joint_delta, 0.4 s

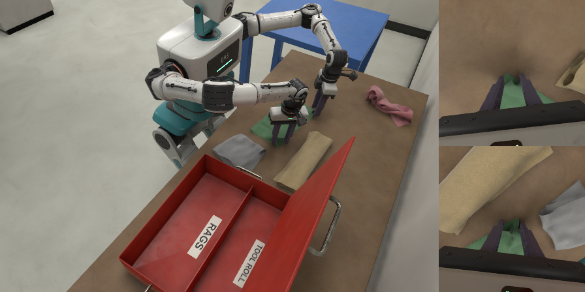R joints 115 12 -116 90 118 -72 115, 444 -30 24, -5 0 -100, -75 -67 4, 40. L joints 102 43 -100 94 100 -89 -97, 483 220 25, -5 0 -100, 55 -83 -3, 40. Torso joints 286. Base. Camera 704 -803 904, -38 53 -76, 81 59 1

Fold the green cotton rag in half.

R560500516547502484501503 L529508525499523469447504 T501 B500500500
